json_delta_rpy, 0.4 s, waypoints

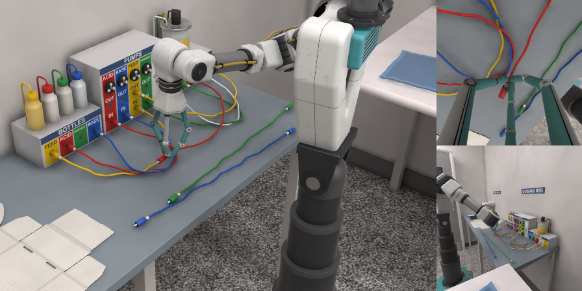R 452 -97 843, 4 -1 -100, -98 19 -4, 4, tips 0 -9 200, 8 5 200, -3 7 198. Base. Camera -275 1092 1795, 37 -75 -55, -89 -46 3

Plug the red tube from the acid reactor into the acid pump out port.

{"arm": {"position": {"x": 34.5, "y": -17.0, "z": 27.0}, "rotation": {"roll": 1.5, "pitch": -2.8, "yaw": -20.0}, "grip": 0.00, "thumb": {"thumb_x": 0.0, "thumb_y": 8.0, "thumb_z": -2.0}, "index": {"index_x": -9.0, "index_y": -5.0, "index_z": -3.0}, "middle": {"middle_x": 0.8, "middle_y": -5.9, "middle_z": -0.9}}, "base": {"forward": 0.1, "left": 0.0, "turn_left": 0.0}}
